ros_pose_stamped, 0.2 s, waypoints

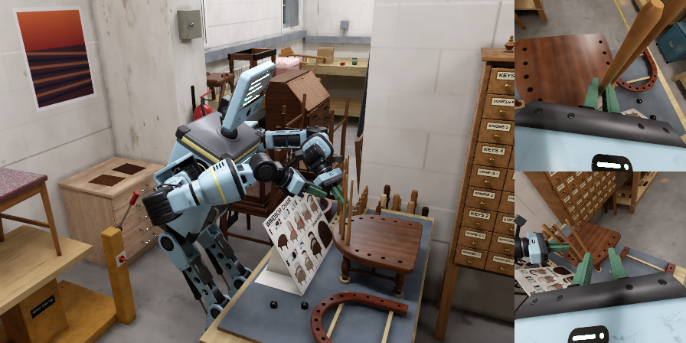R 578 -280 1205, 67 55 -50, 63 -77 -1, 30. L 607 -55 1071, 69 -33 -65, -44 -90 0, 9. Base. Camera 890 -1379 1755, -40 83 -39, 91 42 -2
right_pose: {position: {x: 0.5782, y: -0.2803, z: 1.2053}, orientation: {x: -0.817, y: -0.289, z: -0.469, w: 0.171}}
right_gripper: {position: 0.0296}
left_pose: {position: {x: 0.6071, y: -0.0547, z: 1.0713}, orientation: {x: 0.884, y: -0.205, z: 0.410, w: 0.093}}
left_gripper: {position: 0.0092}
base: {forward: 0.0000, left: 0.0000, turn_left: 0.000}

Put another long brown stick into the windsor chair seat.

right_pose: {position: {x: 0.5783, y: -0.2803, z: 1.2052}, orientation: {x: -0.817, y: -0.289, z: -0.469, w: 0.171}}
left_pose: {position: {x: 0.6073, y: -0.0546, z: 1.0703}, orientation: {x: 0.884, y: -0.205, z: 0.410, w: 0.093}}
left_gripper: {position: 0.0242}
base: {forward: -0.0001, left: -0.0001, turn_left: 0.000}
